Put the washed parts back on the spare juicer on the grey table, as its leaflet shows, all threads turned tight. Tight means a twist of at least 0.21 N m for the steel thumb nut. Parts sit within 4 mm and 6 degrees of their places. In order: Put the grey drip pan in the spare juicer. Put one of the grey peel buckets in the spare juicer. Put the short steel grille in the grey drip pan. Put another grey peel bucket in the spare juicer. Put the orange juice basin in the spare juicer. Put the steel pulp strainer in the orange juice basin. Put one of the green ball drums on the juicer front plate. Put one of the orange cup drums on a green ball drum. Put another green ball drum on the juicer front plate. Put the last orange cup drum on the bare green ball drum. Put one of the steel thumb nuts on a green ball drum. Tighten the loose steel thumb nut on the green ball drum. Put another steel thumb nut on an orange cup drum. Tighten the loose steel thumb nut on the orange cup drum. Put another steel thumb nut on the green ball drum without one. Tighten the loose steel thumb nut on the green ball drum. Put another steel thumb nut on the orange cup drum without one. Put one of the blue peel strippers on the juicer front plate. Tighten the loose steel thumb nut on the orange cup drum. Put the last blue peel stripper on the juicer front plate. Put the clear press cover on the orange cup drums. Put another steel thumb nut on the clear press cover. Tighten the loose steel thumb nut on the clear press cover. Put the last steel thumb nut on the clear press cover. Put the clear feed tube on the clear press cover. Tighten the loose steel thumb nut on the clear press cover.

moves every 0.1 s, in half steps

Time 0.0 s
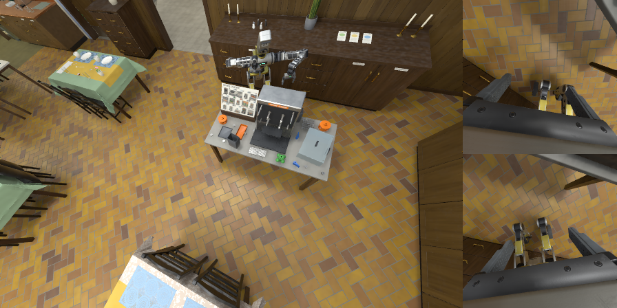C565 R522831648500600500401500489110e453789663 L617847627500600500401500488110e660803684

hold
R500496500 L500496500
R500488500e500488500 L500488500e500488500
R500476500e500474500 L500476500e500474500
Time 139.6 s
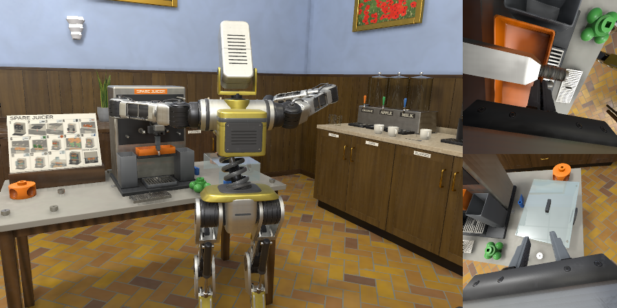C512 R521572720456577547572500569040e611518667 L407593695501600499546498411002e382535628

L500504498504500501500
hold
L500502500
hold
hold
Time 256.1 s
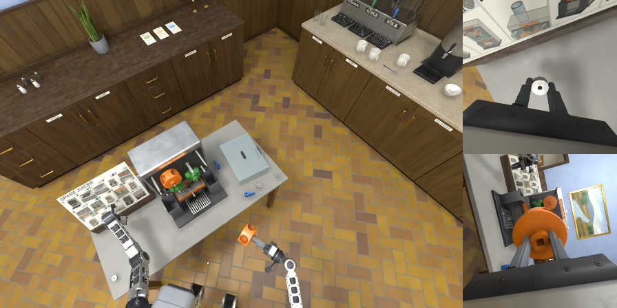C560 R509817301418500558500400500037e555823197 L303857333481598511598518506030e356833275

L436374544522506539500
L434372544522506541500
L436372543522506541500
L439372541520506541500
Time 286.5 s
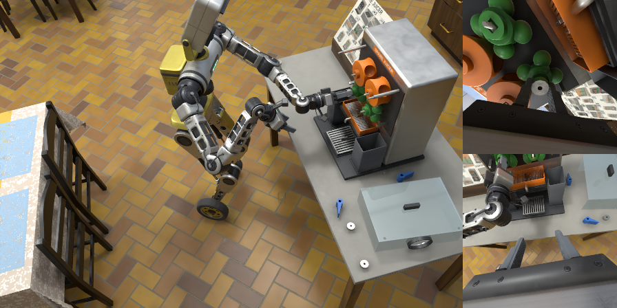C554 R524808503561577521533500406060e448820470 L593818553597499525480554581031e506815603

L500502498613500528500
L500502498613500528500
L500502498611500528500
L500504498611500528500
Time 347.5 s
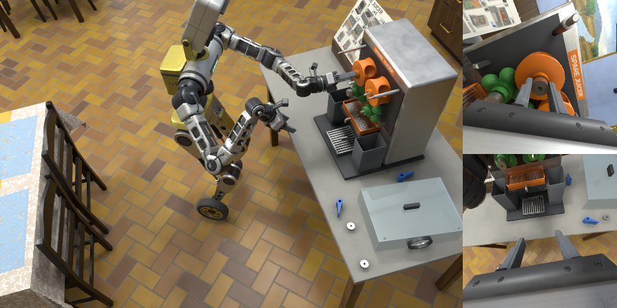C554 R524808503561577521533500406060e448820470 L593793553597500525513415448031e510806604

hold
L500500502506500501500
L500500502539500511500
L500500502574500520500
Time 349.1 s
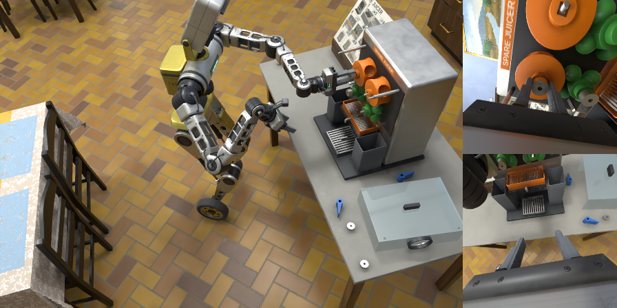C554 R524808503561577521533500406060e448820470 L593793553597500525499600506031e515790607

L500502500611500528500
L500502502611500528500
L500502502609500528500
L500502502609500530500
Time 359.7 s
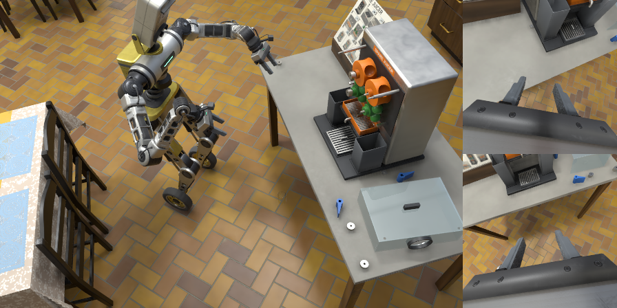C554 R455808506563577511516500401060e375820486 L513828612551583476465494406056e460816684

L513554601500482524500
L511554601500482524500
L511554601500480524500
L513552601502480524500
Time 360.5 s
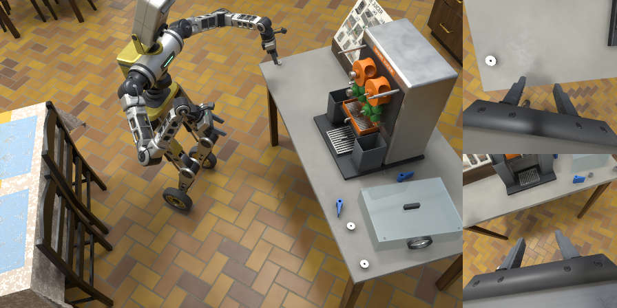C554 R455808506563577511516500401060e375820486 L518851657523597489498489401056e446810703

L513552601506478522500
L511552601508478521500
L511552597508480521500
L510554587508482517500
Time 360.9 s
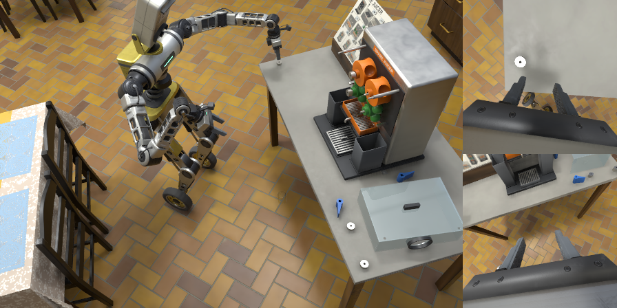C554 R455808506563577511516500401060e375820486 L521863680508600496516495401056e447811702

L509556574507484513500
L506560548505490510500
L504562522504496504500
L503550506
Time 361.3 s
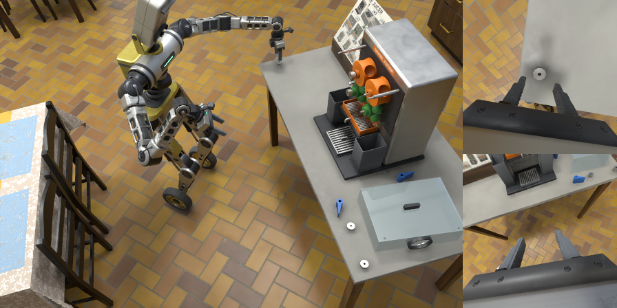C554 R455808506563577511516500401060e375820486 L522876691500600499524499403056e450815697

L500534500502500500500
L500516500
hold
L502500500
hold
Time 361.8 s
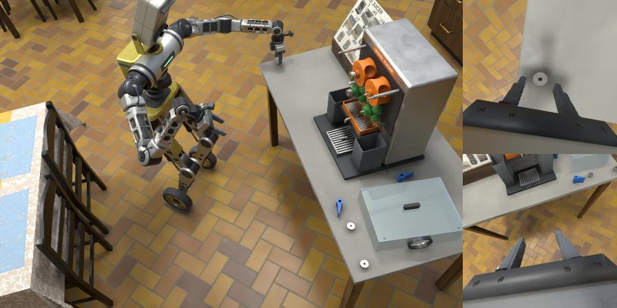C554 R455808506563577511516500401060e375820486 L522881691500600500524500403056e450816696

L500502498
L500508500
L502518500
L504528502
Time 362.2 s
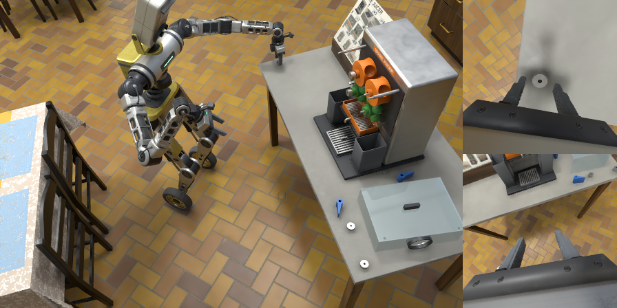C554 R455808506563577511516500401060e375820486 L522883691500600500524500403056e451817695

L504532502
L502524500
L502514500
hold
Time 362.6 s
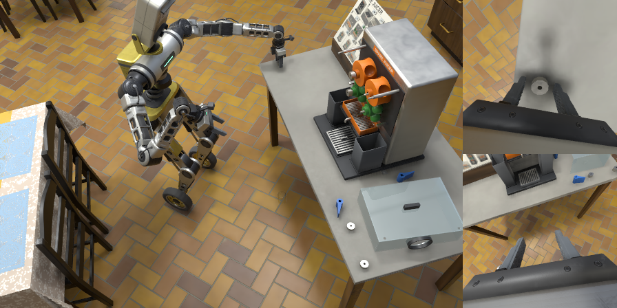C554 R455808506563577511516500401060e375820486 L523888691500600500524500403056e452819692

L500502500
hold
L500500500500500500460
L500500500500500500460
L500500500500500500460
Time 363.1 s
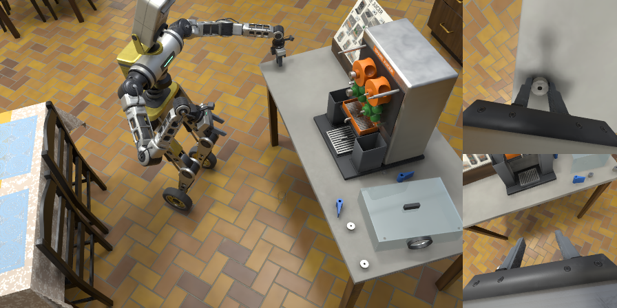C554 R455808506563577511516500401060e375820486 L523888691500600500524500403031e452819692

L500500500500500500490
L500500500500500500490
L500500500500500500490
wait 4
L500490500
L500476500
L500452498
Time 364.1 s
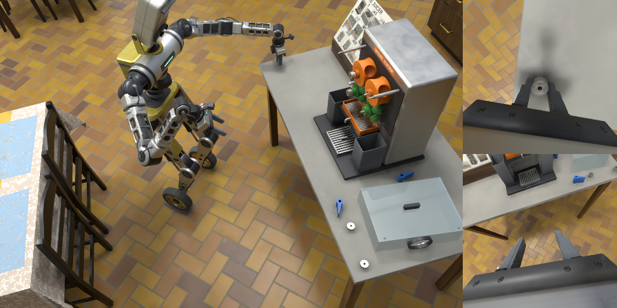C554 R455808506563577511516500401060e375820486 L523885691500600500524500403031e452818693

L498432496500496498500
L494424480501486488500
L489426463502476478500e463464556
L483436443499466468500
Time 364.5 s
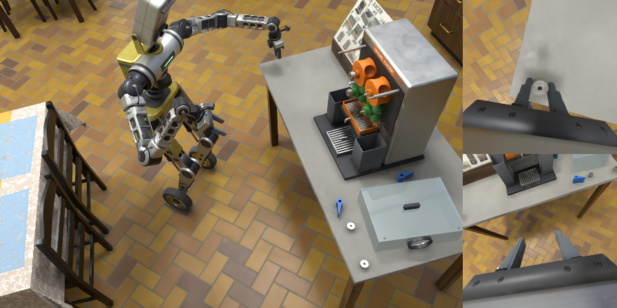C554 R455808506563577511516500401060e375820486 L521868686513599503537498407031e446812702

L480444430496456460500
L475448420494454456500
L474446416490454455500
L474446414484454453500
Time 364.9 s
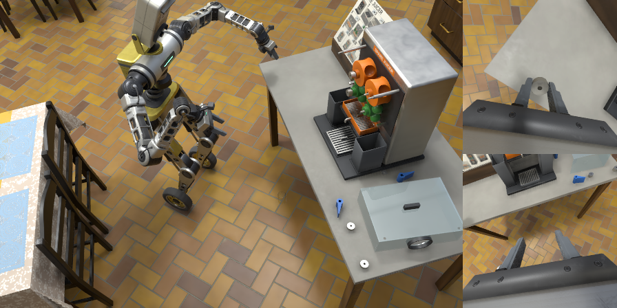C554 R455808506563577511516500401060e375820486 L516857668543590508562476425031e438804711

L476446416482456451500
L475444418477458450500
L475442418475460450500
L475442418471464448500
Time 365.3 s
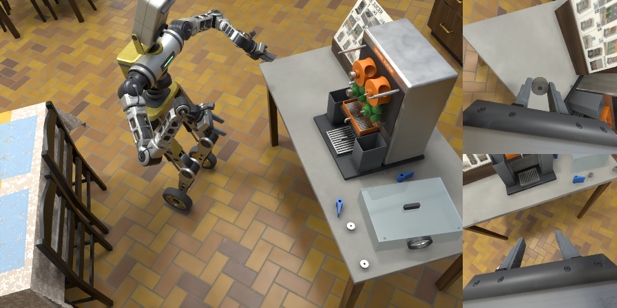C554 R455808506563577511516500401060e375820486 L510844650571569512565441453031e437814708

L475440418469466449500
L473438418467470449500
L472438416465474447500
L472438416463478445500e489588401
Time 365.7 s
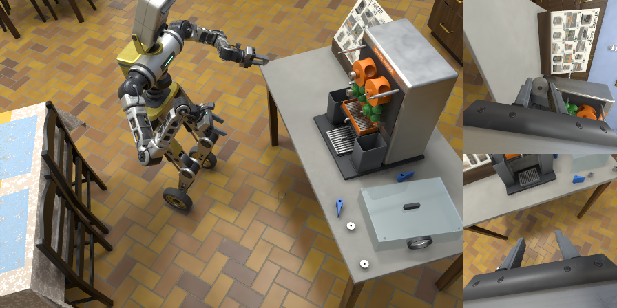C554 R455808506563577511516500401060e375820486 L504831631590540515542411485031e439834691

L471438418461482445500e466592387
L469438420461488447500e450584386
L469440424463490449500e459556401
L476452438470494458500e480526434
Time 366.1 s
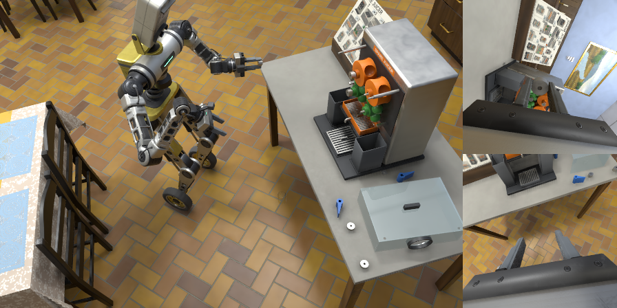C554 R455808506563577511516500401060e375820486 L497818614598509517506402516031e431851667

L484466457479498470500e495510462
L492484479489500485500
L497494492
hold
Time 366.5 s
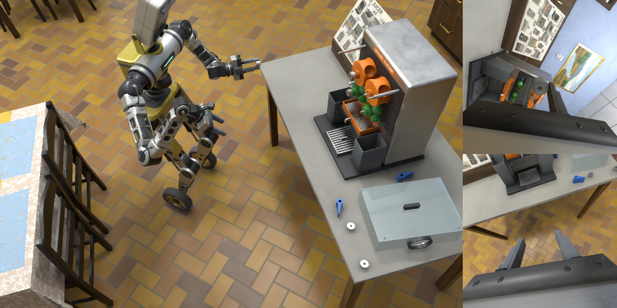C554 R455808506563577511516500401060e375820486 L495814610599500517496403524031e430853661

hold
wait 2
L500502502
L502502502
hold
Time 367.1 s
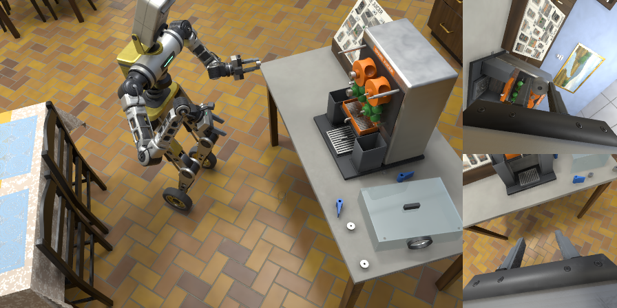C554 R455808506563577511516500401060e375820486 L495815610599500517496403523031e430852661

hold
hold
B501500498
B506500493
B513500485
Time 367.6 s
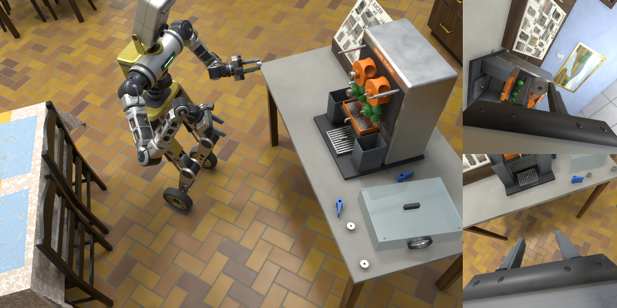C554 R455808504564576510515500401060e375820485 L497814608599500515497403524031e432852660

B521500477
B528499469
R500500498 B534499461
L500500498 B540498453
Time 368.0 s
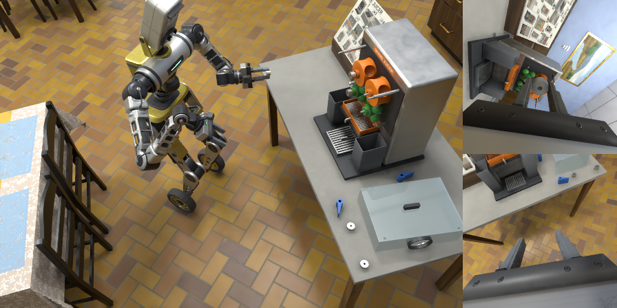C554 R456808489564576503504500400060e374820480 L508815588600500505499403524031e447852649

L500500498 B546498447
R500502498 B551497441
B555497435
L500500498 B559496430
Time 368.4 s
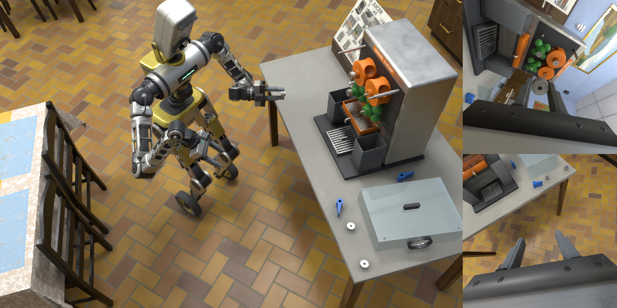C554 R453808463564577491486500401060e371820470 L523815550599500486504403523031e473853623

B563496427
B566495424
B568495421
R498500498 L498498498500502498500 B569495419
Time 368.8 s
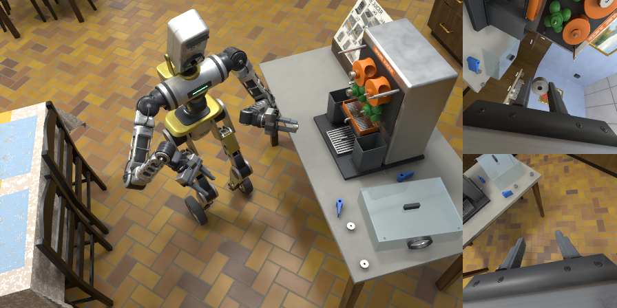C554 R442808431560577476463500407060e364820457 L531815499593500463509403522031e499853582

B570495419
B570494419
B568494420
B566495422
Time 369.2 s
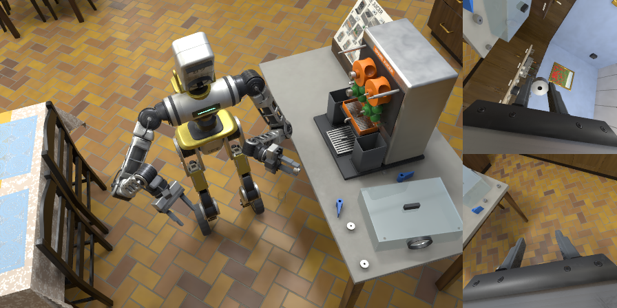C554 R423808401552577462441500419060e354820446 L525815445580500441514403519031e516852534

B564496425
B561496429
B558496433
L500498502500500500500 B553497438
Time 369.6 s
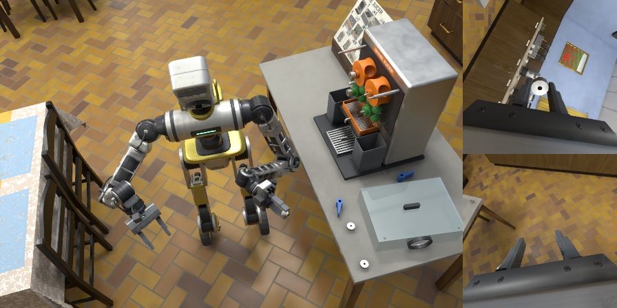C554 R400808380543577452425500434060e342820439 L510815401566500425517403516031e520852489

L500500502 B548498444
R502500502 B542498451
B536499457
L500498502 B530499465
